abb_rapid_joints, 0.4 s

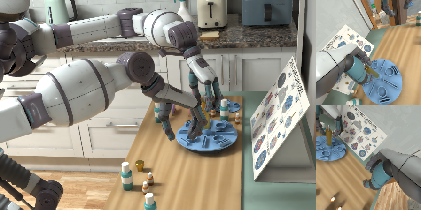R joints 134 61 -91 102 -99 64 -153, 802 -293 213, -1 0 -100, 95 30 -1, 38, tips 21 29 153, 34 87 155, 9 87 155. L joints 125 35 -86 92 80 -59 19, 844 9 162, 0 0 -100, -75 66 0, 33, tips 22 -32 153, 34 -85 155, 9 -86 154. Torso joints 331. Base. Camera 963 -1377 821, -18 89 -42, 98 16 -8
T_ROB_R: MoveAbsJ [133.8,61.0,-90.9,102.3,-99.1,63.5,-153.2], vmax, fine, tool0;
T_ROB_R: g_MoveTo 37.7;
T_ROB_R: Set_thumb [21.5,28.7,153.0];
T_ROB_R: Set_index [33.8,86.6,154.6];
T_ROB_R: Set_middle [9.5,87.0,154.8];
T_ROB_L: MoveAbsJ [125.0,34.5,-86.0,91.9,80.0,-59.2,18.8], vmax, fine, tool0;
T_ROB_L: g_MoveTo 33.3;
T_ROB_L: Set_thumb [22.0,-31.7,153.1];
T_ROB_L: Set_index [33.6,-84.5,154.8];
T_ROB_L: Set_middle [8.6,-86.3,154.3];
Set_torso [331.1];
Set_base [0.0,0.0,0.0];

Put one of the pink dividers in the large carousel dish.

T_ROB_R: Set_thumb [21.6,28.5,153.0];
T_ROB_R: Set_index [33.8,86.4,154.8];
T_ROB_L: MoveAbsJ [126.4,34.0,-84.4,90.8,82.3,-61.3,16.7], vmax, fine, tool0;
T_ROB_L: g_MoveTo 31.4;
T_ROB_L: Set_thumb [21.8,-31.8,153.1];
T_ROB_L: Set_index [33.8,-83.9,154.7];
T_ROB_L: Set_middle [8.9,-84.1,154.3];
Set_base [0.1,0.1,0.0];
